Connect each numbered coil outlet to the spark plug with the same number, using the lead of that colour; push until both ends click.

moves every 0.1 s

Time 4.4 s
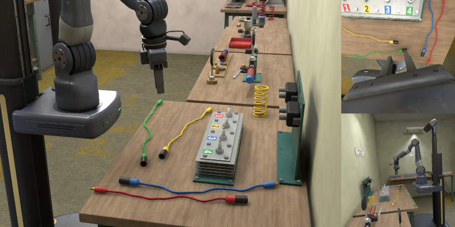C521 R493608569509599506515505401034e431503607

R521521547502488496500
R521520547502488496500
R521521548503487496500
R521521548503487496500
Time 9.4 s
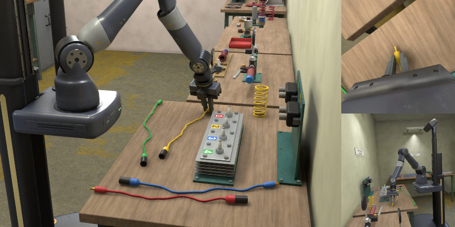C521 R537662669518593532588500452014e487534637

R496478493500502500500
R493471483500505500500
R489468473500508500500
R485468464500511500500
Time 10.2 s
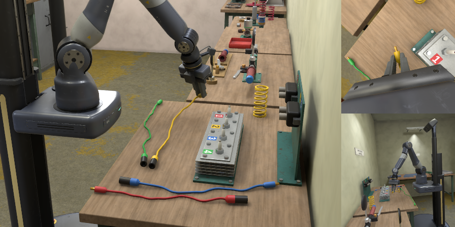C521 R527638645526593527572500431014e465514621

R482470456499514500500
R483470456499513501500
R485472456500513501500
R492477456500514500500
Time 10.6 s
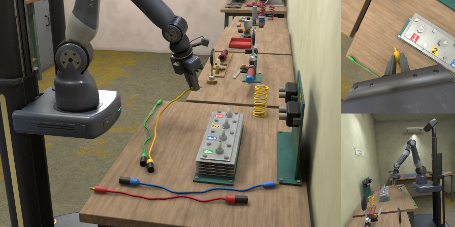C521 R520625626531593521557500418014e448506614

R501481455500514500500
R512488455499513500500
R521494454499514500500
R527499454500514500500
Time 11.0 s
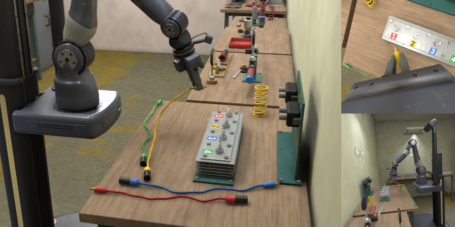C521 R524620607535593514538500408014e446505610

R529500454500513500500
R530500455499513500500
R531499456499514500500
R533499458500514500500
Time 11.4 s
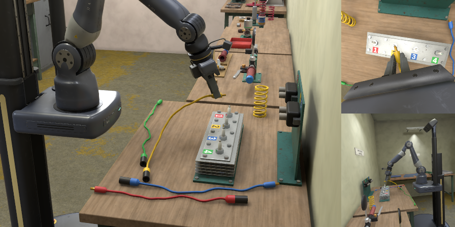C521 R537620587537593507519500402014e456510603

R536500461500514499500
R539500464499513499500
R541499467499513500500
R538499471500513500500
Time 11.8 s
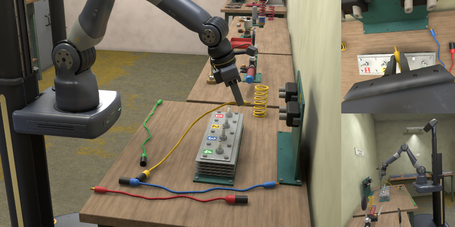C521 R554620571537593499499500400014e468517596

R533499474500513499500
R526499479500512499500
R519499485500510499500
R511499491499506499500
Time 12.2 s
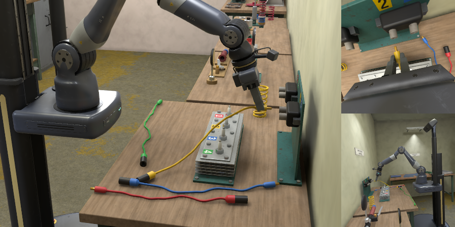C521 R566620562537593493481500402014e476524593

R505498496499503500500
hold
hold
hold
